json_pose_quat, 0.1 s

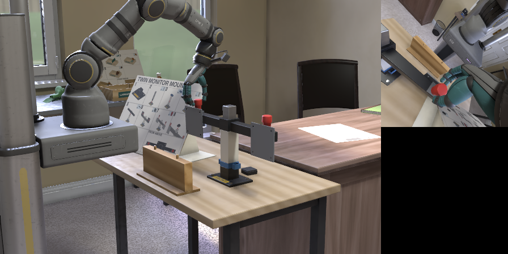R 453 12 229, 21 0 -98, -98 5 -21, 35, tips 13 15 105, 20 63 105, 6 63 105. Base. Camera -486 -1387 514, 53 82 -22, 84 -55 -2
{"arm": {"position": [0.453, 0.012, 0.229], "rotation": [0.077, -0.684, 0.721, -0.075], "gripper": 0.035, "thumb": [0.013, 0.015, 0.105], "index": [0.020, 0.063, 0.105], "middle": [0.006, 0.063, 0.105]}, "base": [0.000, 0.000, 0.000]}

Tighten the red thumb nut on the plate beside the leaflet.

{"arm": {"position": [0.452, 0.012, 0.228], "rotation": [0.076, -0.690, 0.716, -0.075]}}
